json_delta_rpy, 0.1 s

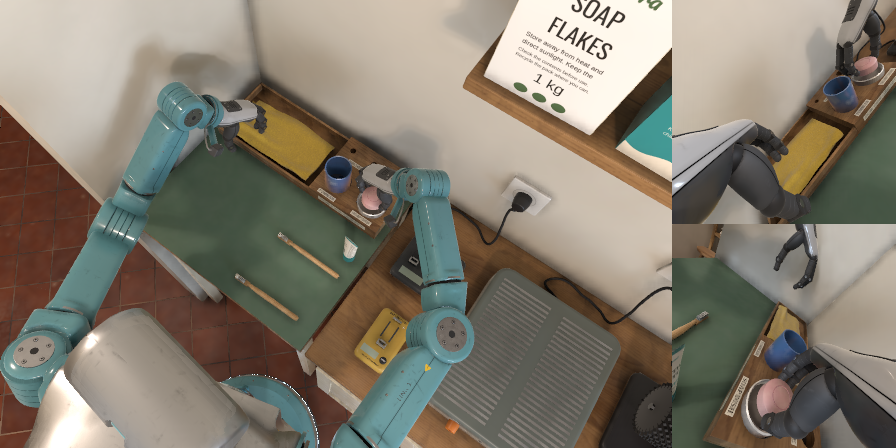R 652 -136 89, -1 2 -100, 50 87 1, 46, tips 15 16 124, 21 77 125, 4 77 125. L 651 174 163, -1 1 -100, -90 43 1, 62, tips 15 -8 124, 21 -85 125, 4 -86 125. Base. Camera 154 -203 1106, 37 11 -92, 35 -93 3

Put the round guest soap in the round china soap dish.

{"right": {"grip": 0.33}}
